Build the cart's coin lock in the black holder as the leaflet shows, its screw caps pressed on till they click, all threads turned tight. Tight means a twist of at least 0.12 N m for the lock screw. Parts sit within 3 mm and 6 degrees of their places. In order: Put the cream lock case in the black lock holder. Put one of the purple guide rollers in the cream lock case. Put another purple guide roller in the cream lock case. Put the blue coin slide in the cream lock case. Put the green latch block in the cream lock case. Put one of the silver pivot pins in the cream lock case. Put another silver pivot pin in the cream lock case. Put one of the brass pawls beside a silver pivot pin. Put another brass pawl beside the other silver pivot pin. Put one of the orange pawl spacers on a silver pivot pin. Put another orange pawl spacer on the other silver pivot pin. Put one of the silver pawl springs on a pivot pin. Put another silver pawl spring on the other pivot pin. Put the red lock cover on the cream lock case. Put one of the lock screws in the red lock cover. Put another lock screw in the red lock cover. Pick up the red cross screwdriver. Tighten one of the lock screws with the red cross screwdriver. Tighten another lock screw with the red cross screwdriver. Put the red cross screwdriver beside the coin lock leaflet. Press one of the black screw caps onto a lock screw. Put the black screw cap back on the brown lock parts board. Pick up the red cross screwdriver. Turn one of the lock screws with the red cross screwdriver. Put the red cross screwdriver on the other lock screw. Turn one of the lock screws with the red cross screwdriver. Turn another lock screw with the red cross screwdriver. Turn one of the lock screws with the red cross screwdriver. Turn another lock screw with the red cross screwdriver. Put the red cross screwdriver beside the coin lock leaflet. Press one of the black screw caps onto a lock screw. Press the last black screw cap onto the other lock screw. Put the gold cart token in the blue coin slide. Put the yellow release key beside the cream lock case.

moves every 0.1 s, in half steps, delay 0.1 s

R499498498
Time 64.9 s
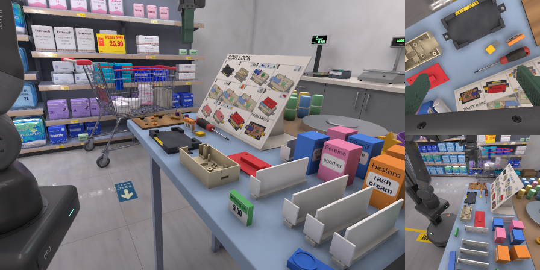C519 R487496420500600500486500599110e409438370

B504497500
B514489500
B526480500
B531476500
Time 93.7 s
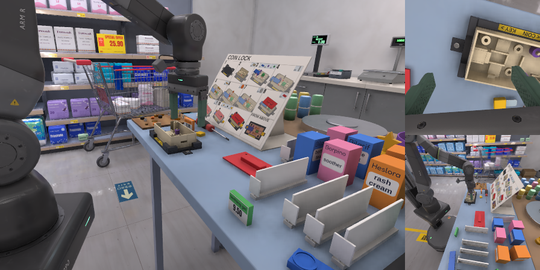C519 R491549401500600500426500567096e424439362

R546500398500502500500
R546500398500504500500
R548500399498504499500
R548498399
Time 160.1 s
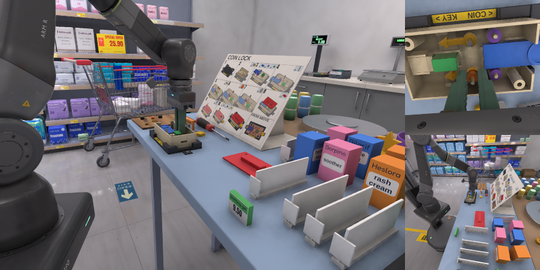C519 R482562423500600500452500588022e428443377

hold
R499496498
R499480498
R498462499
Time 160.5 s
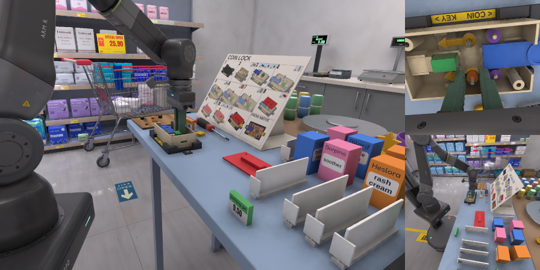C519 R482561423500600500452500588018e428443376

R494458507
R487466519
R471478546
R456486571
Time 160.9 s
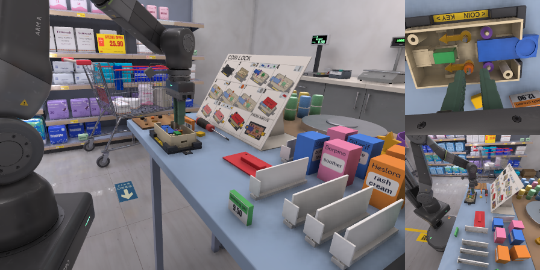C519 R480554426500600500452500588018e424442375

R446494587
R442498592
R441500594
R440500593
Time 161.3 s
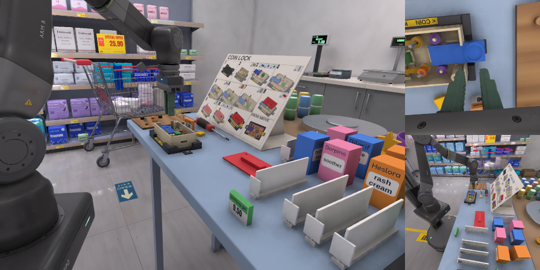C519 R469552445501600499452501588018e422444384

R440500592
R442500592
R445504589
R449510582
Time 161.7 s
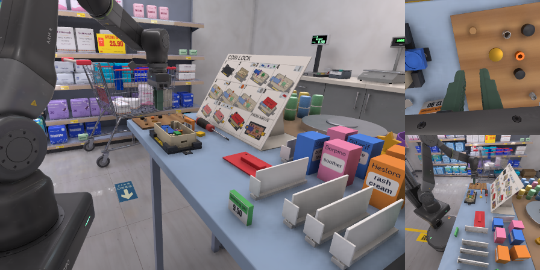C519 R456553466501600499452501588018e418449396

R462518558
R479520534
R492514512
hold
